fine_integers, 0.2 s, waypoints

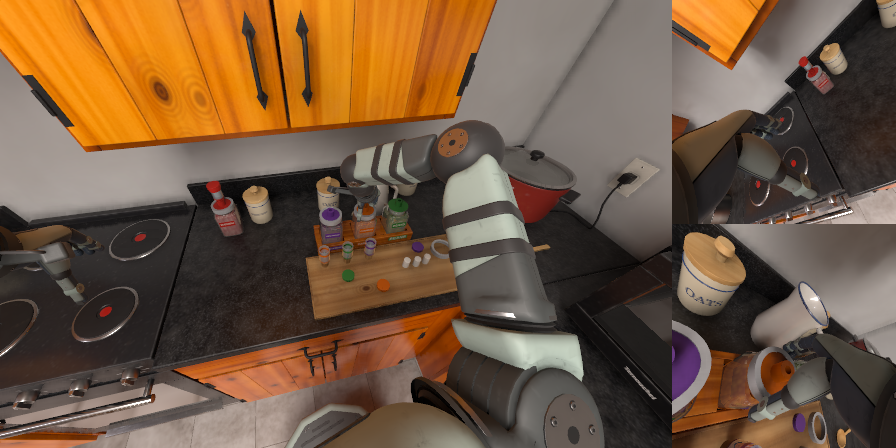R 588 -359 142, -1 0 -100, 61 -80 -1, 81, tips 13 -8 104, 20 89 104, 5 89 105, -9 34 51. L 473 233 350, 0 0 -100, -100 0 0, 81, tips 13 10 103, 18 -89 104, 3 -89 105, -11 -90 102. Base. Camera 128 -32 668, 61 -30 -73, -43 -90 0
58803,-35859,14213,-29709,-10020,85,8060,1309,-842,10388,2033,8942,10410,468,8853,10526,-882,3411,5098,47260,23257,34977,22198,-22196,-24,8060,1260,1029,10332,1775,-8899,10427,337,-8948,10526,-1056,-9013,10209,0,0,0

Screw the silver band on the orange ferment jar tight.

58737,-36011,14264,-26690,-16493,-4,8060,1312,-1040,10345,2039,8978,10448,464,9033,10514,-884,3357,5439,47102,23094,35071,22218,-22215,-21,8060,1259,1028,10332,1776,-8899,10427,337,-8948,10526,-1057,-9013,10209,-14,1,0
